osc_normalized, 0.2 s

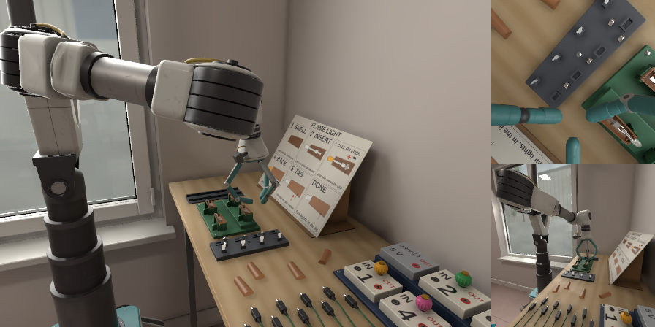R 496 -180 78, 10 -12 -99, -23 96 -14, 29, tips 0 -19 168, 19 11 168, -19 11 168. Base. Camera 169 -924 492, 34 88 -33, 93 -36 0

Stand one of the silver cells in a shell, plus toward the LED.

[0.010, -0.064, -0.089, -0.013, 0.028, -0.075, 0.81, 0.000, 0.018, -0.001, -0.013, -0.008, 0.001, 0.012, -0.012, 0.001, 0.000, 0.000, 0.000]
